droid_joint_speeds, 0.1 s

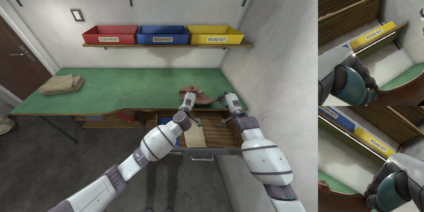R joints 14 34 7 109 14 -16 21, 724 -444 926, 77 -1 -63, 63 -1 77, 0, tips 19 49 153, 30 64 155, 7 64 154. L joints 41 4 -50 100 -43 -42 57, 724 -221 925, 73 -24 -64, -61 20 -77, 0, tips 22 -47 154, 31 -63 155, 7 -59 154. Torso joints 499. Base. Head 0 49. Camera 182 0 1464, 66 0 -75, 0 -100 0

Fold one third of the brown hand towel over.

[0.12, 0.05, -0.03, 0.16, 0.05, 0.03, 0.01, 1.00, 0.000, 0.000, 0.000, 0.000, 0.000, 0.000, 0.000, 0.000, 0.000, 0.10, 0.11, 0.10, 0.25, 0.18, -0.01, -0.08, 1.00, 0.000, 0.000, 0.000, 0.000, 0.000, 0.000, 0.000, 0.000, 0.000, 0.000, 0.000, 0.000, 0.00, 0.00, 0.00]
